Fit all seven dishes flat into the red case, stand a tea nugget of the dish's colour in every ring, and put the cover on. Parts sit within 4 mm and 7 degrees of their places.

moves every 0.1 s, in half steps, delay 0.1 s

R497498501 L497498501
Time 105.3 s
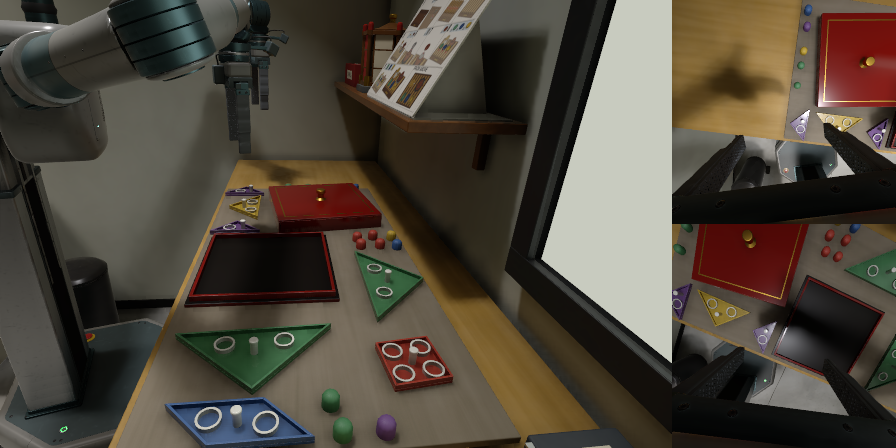C524 R445548466500600500538500408128e443494383 L437539574500600500538500408128e376484632

B500496498
B499487491
B497474483
B495461475
B493450468
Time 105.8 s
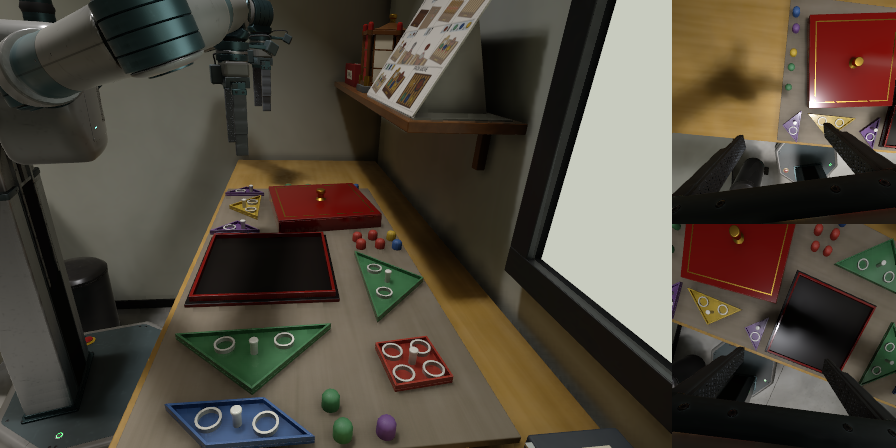C524 R445547456500600499535499406128e441493375 L441539564500600499535499406128e381484626

B492442462
B492438460
B492437460
B492440461
B492445463
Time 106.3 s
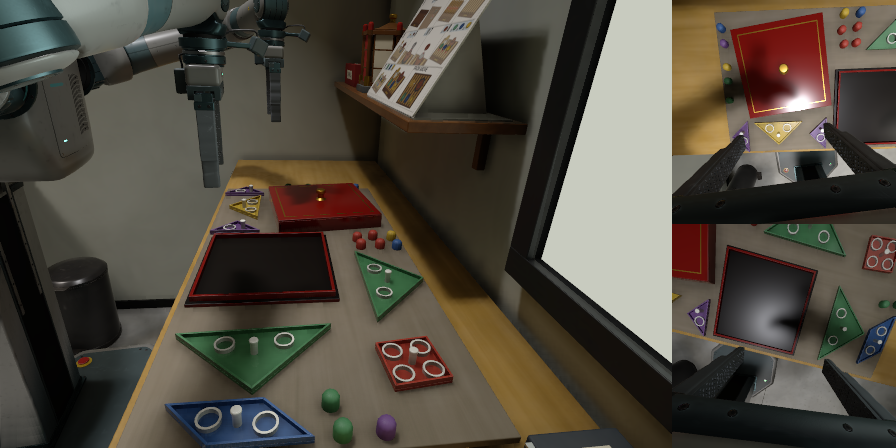C524 R447548405500600500521500402128e431493328 L458539512500600500521500402128e406484585

B493452468
B495462475
B497474482
B499488491
hold
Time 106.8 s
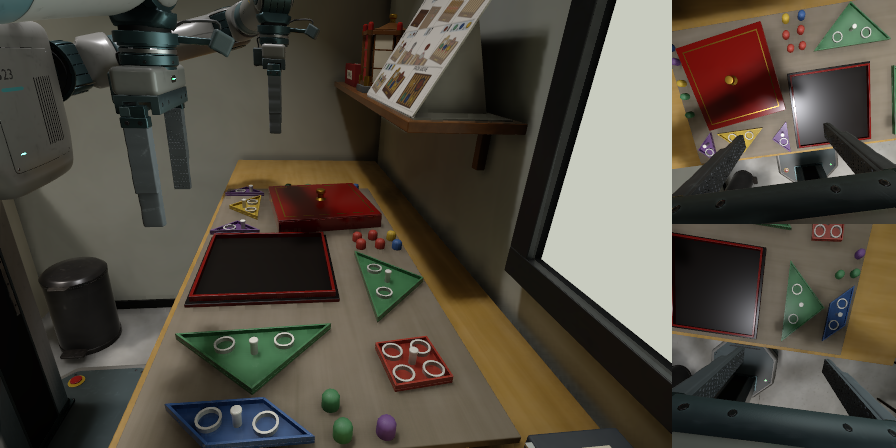C524 R442548372500600501512501401128e419493294 L464539477500600501512501401128e421484552

hold
hold
hold
hold
hold
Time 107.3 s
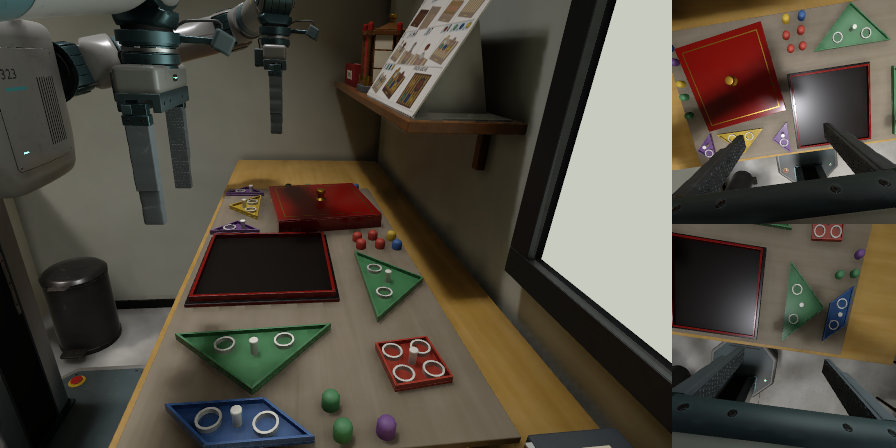C524 R442548373500600500512500401128e418494293 L464539479500600500512500401128e422484551

hold
hold
hold
hold
hold
